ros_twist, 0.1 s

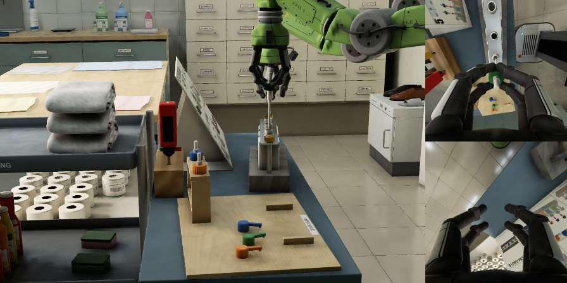R 433 -437 168, 0 0 -100, 63 78 0, 30, tips 19 -23 146, 18 23 147, -18 23 147, -18 -23 147. L 440 -67 260, 0 1 -100, -100 7 0, 0, tips 19 7 145, 18 -6 145, -18 -8 145, -18 8 145. Base. Camera 433 1471 519, 9 -96 -26, -100 -9 -1

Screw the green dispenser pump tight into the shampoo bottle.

right_twist: {linear: {x: 0.000, y: 0.000, z: 0.000}, angular: {x: 0.00, y: 0.00, z: 0.00}}
right_gripper: {position: 0.030}
right_thumb: {thumb_x: 0.000, thumb_y: 0.000, thumb_z: 0.000}
right_index: {index_x: 0.000, index_y: 0.000, index_z: 0.000}
right_middle: {middle_x: 0.000, middle_y: 0.000, middle_z: 0.000}
right_ring: {ring_x: 0.000, ring_y: 0.000, ring_z: 0.000}
left_twist: {linear: {x: 0.000, y: 0.001, z: -0.114}, angular: {x: 0.00, y: 0.00, z: 0.00}}
left_gripper: {position: 0.000}
left_thumb: {thumb_x: 0.000, thumb_y: 0.000, thumb_z: 0.000}
left_index: {index_x: 0.000, index_y: 0.000, index_z: 0.000}
left_middle: {middle_x: 0.000, middle_y: 0.000, middle_z: 0.000}
left_ring: {ring_x: 0.000, ring_y: 0.000, ring_z: 0.000}
cmd_vel: {linear: {x: 0.000, y: 0.000}, angular: {z: 0.00}}
